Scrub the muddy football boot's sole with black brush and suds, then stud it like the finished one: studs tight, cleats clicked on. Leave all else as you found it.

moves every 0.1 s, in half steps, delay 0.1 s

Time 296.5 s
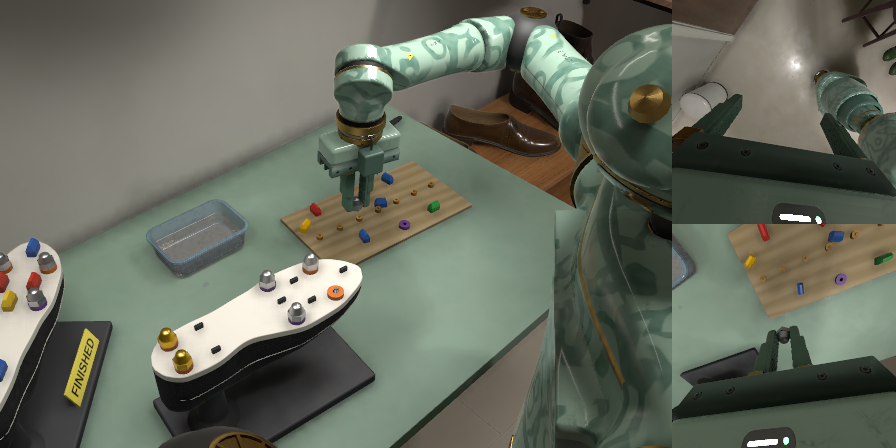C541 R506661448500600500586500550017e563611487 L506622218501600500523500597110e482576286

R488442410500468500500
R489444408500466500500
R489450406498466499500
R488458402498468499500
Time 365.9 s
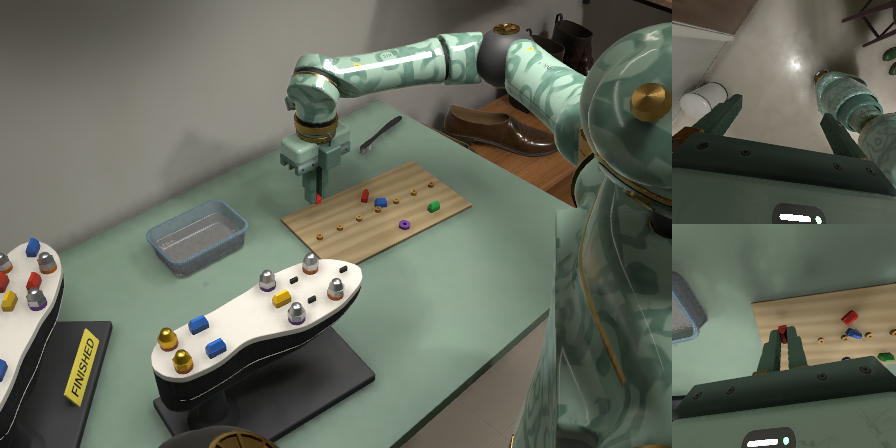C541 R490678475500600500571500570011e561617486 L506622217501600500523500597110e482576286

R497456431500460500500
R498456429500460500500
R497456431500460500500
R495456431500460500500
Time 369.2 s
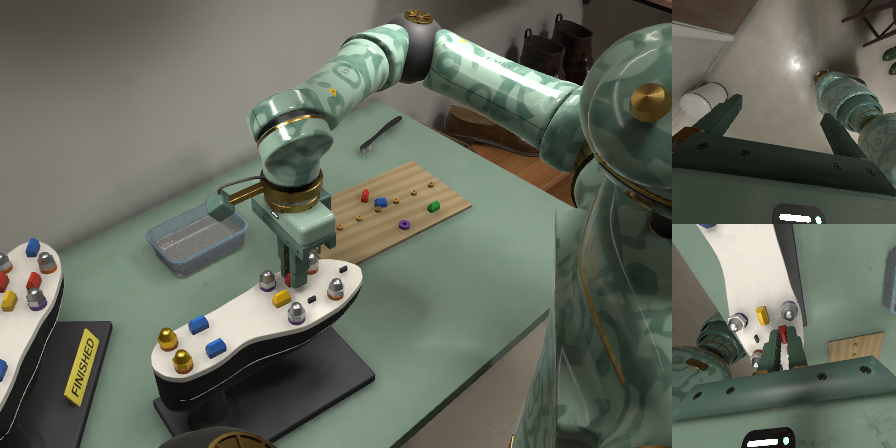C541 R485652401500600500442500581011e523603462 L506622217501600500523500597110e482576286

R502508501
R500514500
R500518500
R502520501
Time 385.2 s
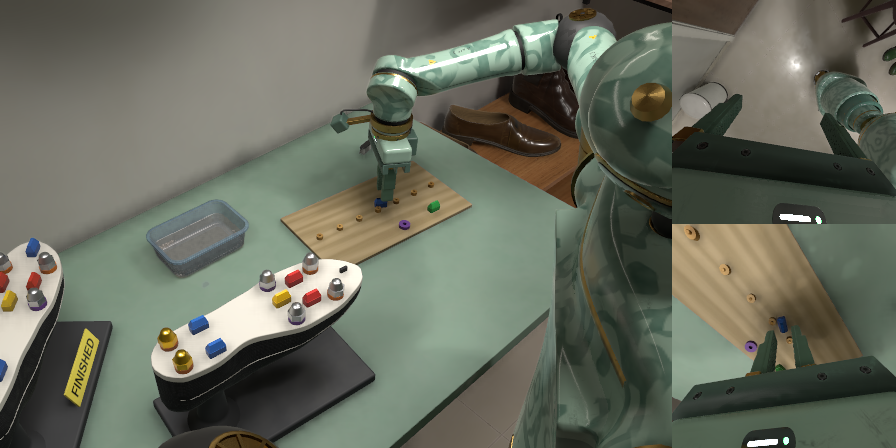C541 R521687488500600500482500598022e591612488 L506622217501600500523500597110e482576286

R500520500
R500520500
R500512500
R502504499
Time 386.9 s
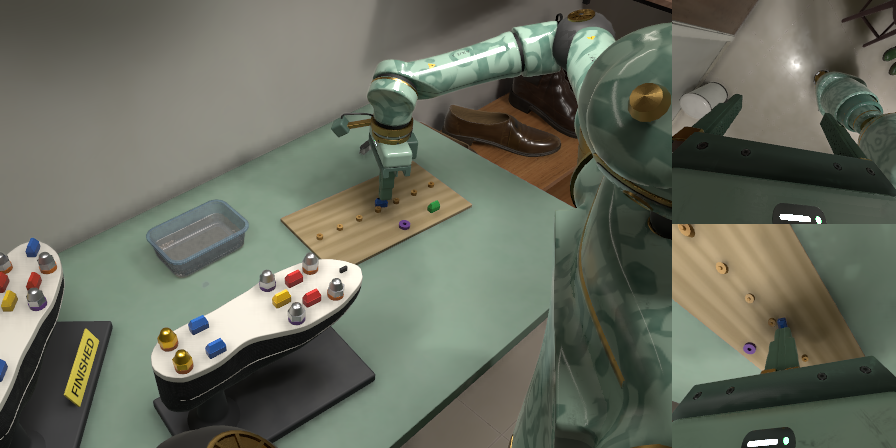C541 R522687488500600500482500598000e591612488 L506622218501600500523500597110e482576286

R502494501
hold
hold
hold
R502512499
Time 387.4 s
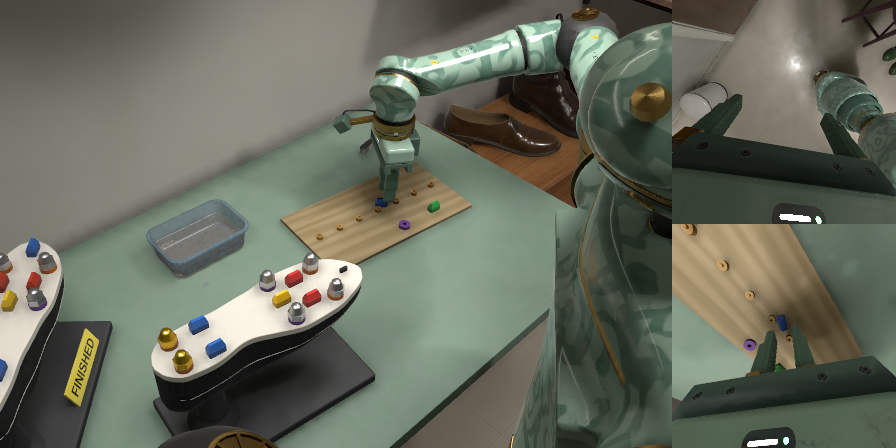C541 R522687488500600500482500598022e592612488 L506622217501600500523500597110e482576286

R502524501
R502526501
R500520500
R501512498
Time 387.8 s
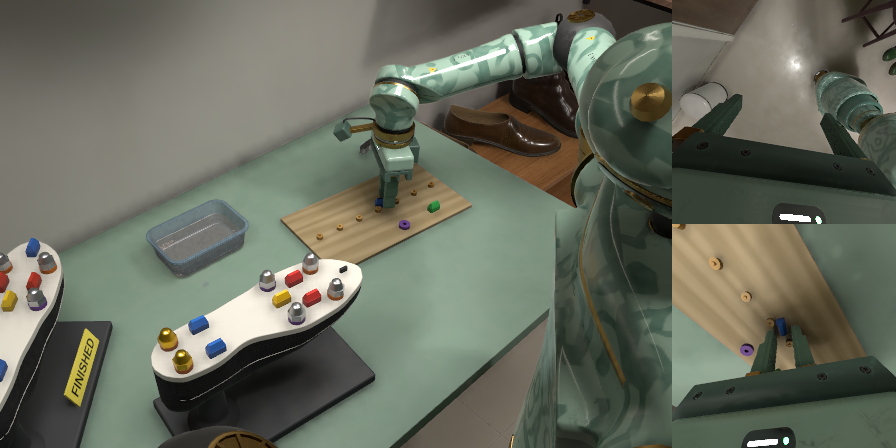C541 R523691488500600500482500598022e590613488 L506622218501600500523500597110e482576286

hold
hold
R502498501500500500478
hold
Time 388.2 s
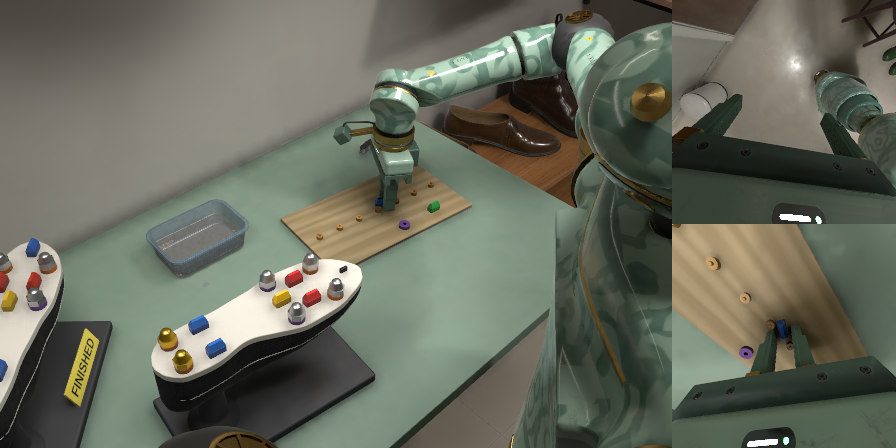C541 R523692488500600500482500598011e590613488 L506622217501600500523500597110e482576286

hold
R500500500
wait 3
R500482500
R499462496
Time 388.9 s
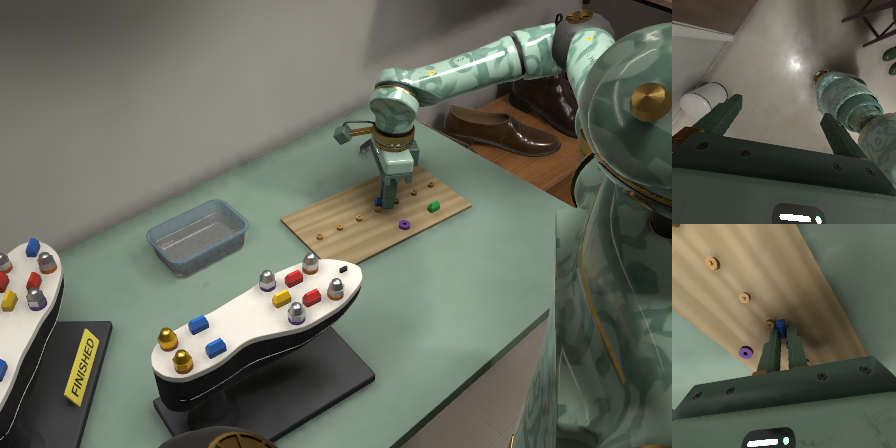C541 R523692488500600500482500598011e591613488 L506622218501600500523500597110e482576286

R495440472500496500500
R489430446500492500500
R483432423500488500500
R479440408500486500500
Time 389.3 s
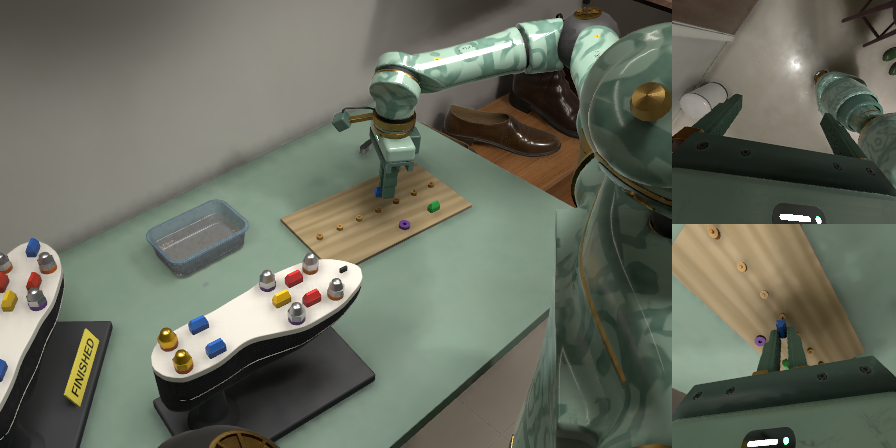C541 R521679481499600500478499598011e591611488 L506622217501600500523500597110e482576286

R476442401498484499500
R476442401498484499500e443488504
R478444401499484498500
R476442401500484500500
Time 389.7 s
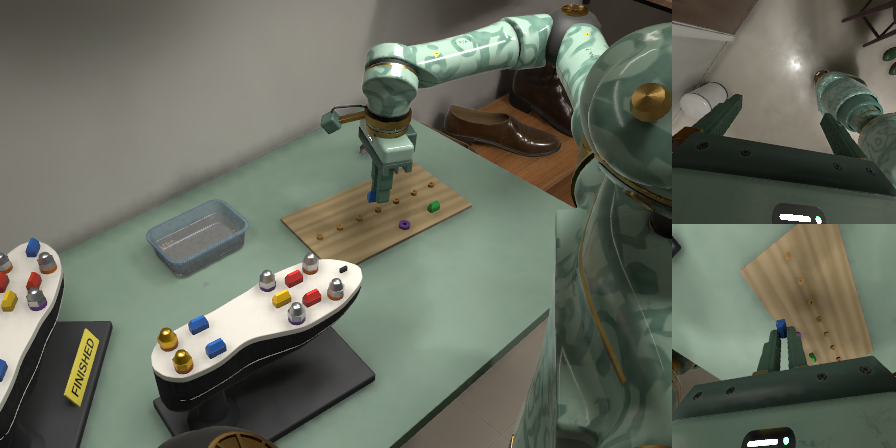C541 R516667461500600500468500595011e580609489 L506622218501600500523500597110e482576286

R477444399500484500500
R478444401498484499500
R478444401498482499500
R476444401498484499500
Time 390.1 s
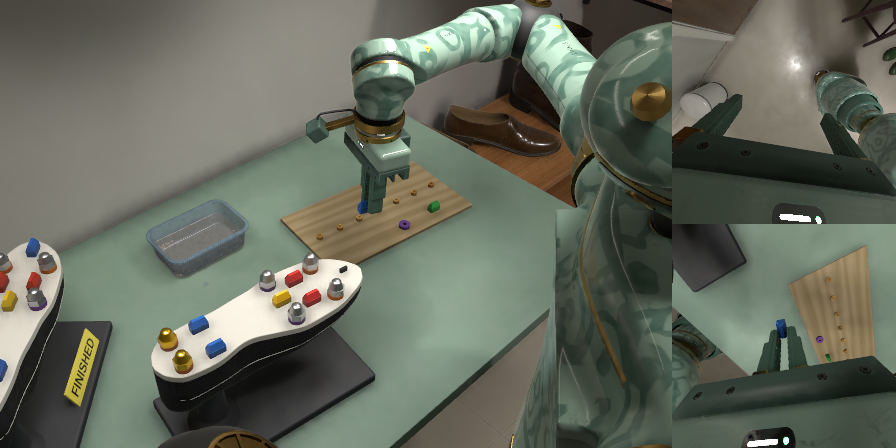C541 R510655440500600500457500590011e562605486 L506622217501600500523500597110e482576286

R477446399500484500500
R477452399500484500500
R476474401498484499500
R479500408498486499500
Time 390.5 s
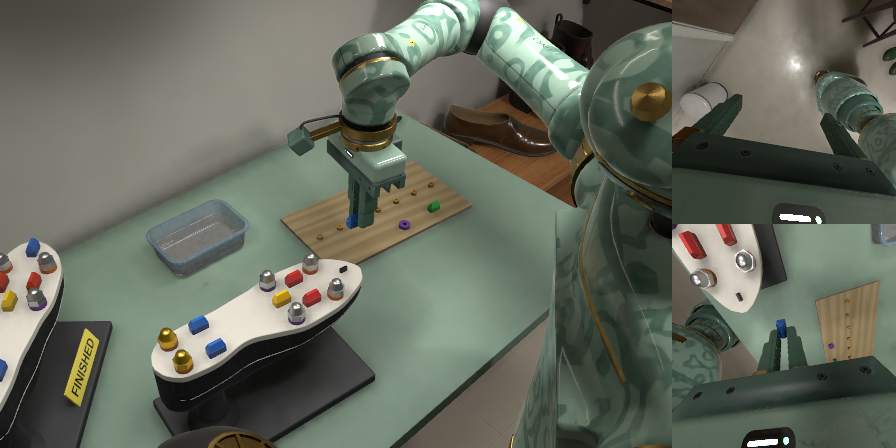C541 R505645419500600501446499584011e541600477 L506622217501600500523500597110e482576286

R487522439
R492530473
R500522494
hold
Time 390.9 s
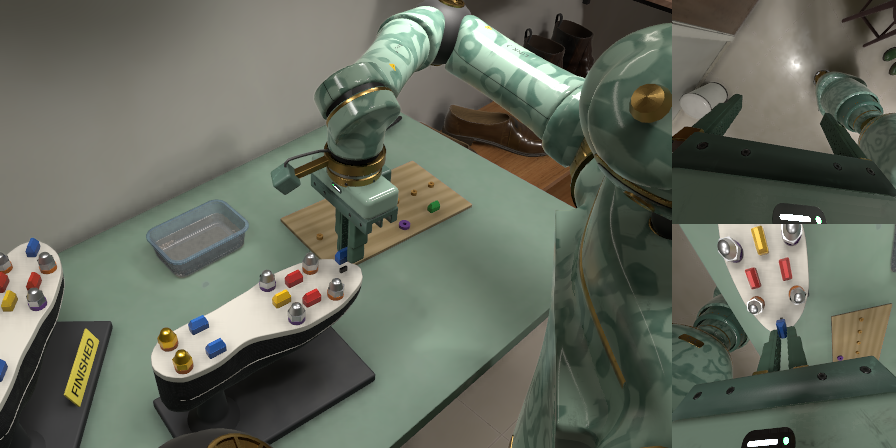C541 R502649408500600500442500582011e533602472 L506622217501600500523500597110e482576286

R500500500
hold
hold
hold
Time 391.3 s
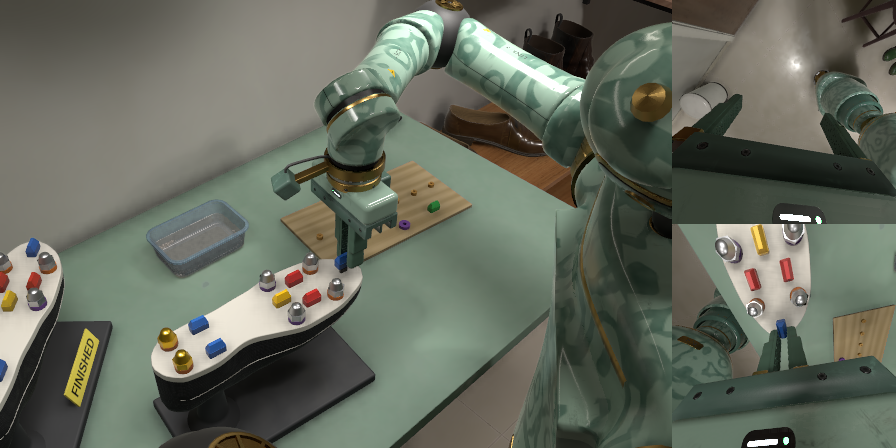C541 R502649408500600500442500582011e533602472 L506622218501600500523500597110e482576286

hold
R501500502
hold
hold
hold
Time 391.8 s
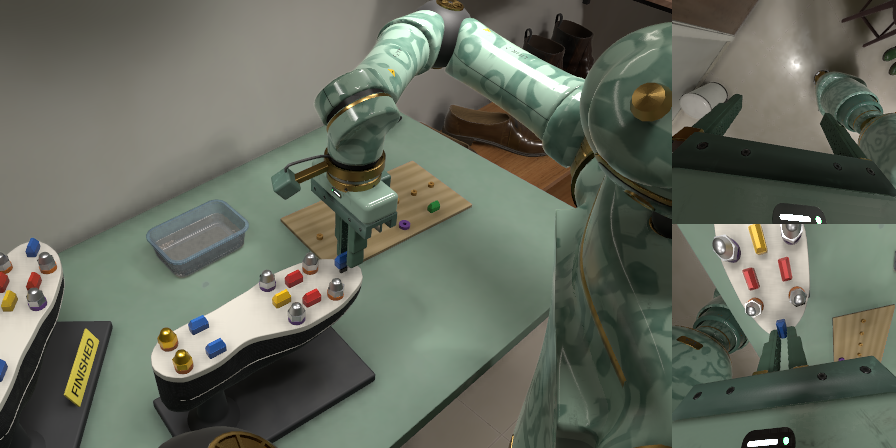C541 R502650408500600500442500582011e533602472 L506622217501600500523500597110e482576286

R501500498500498500500
R501502498
R501506498
R502510501
R502512501
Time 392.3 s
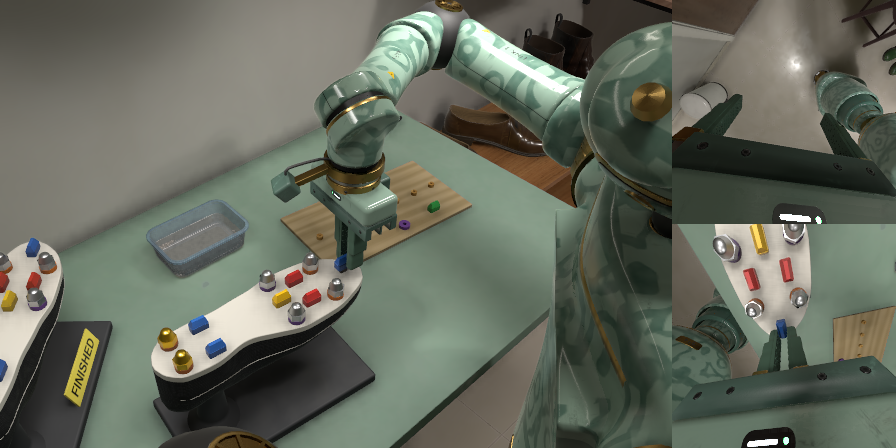C541 R502651408500600500442500581011e533603472 L506622217501600500523500597110e482576286

R502510501
R500508500
R500504500
hold
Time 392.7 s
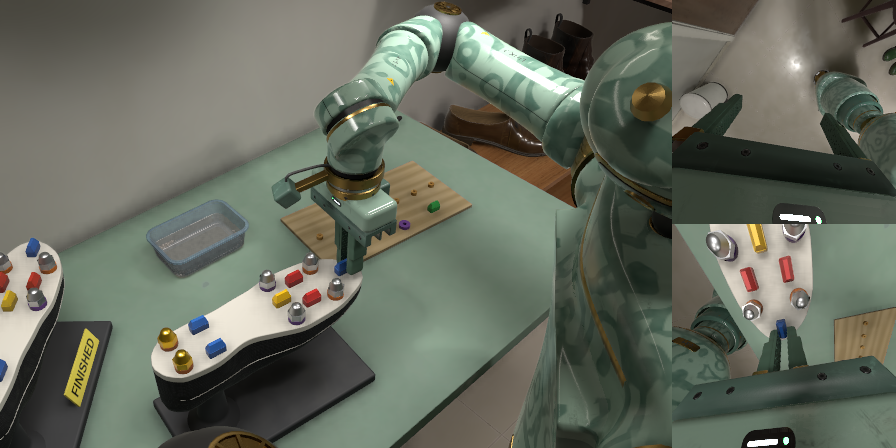C541 R502652408500600500442500581011e533604472 L506622217501600500523500597110e482576286

hold
R502508501
R502512501
R502518501
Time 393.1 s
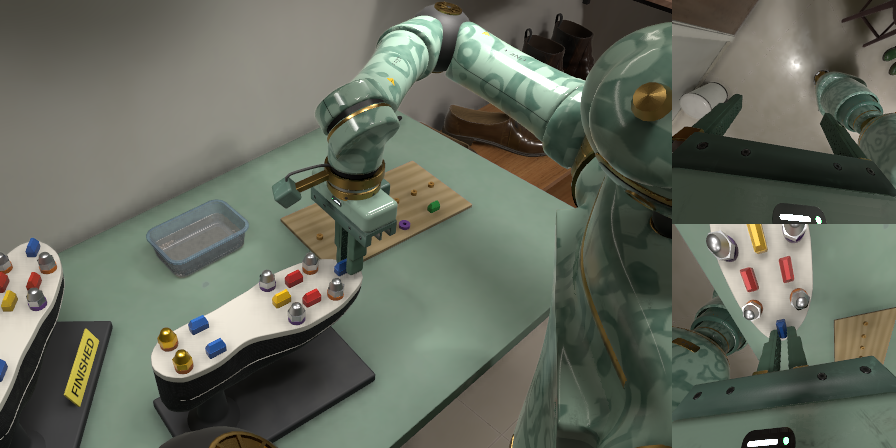C541 R502653408499600500442499581011e534604473 L506622217501600500523500597110e482576286

R502522501
hold
hold
hold
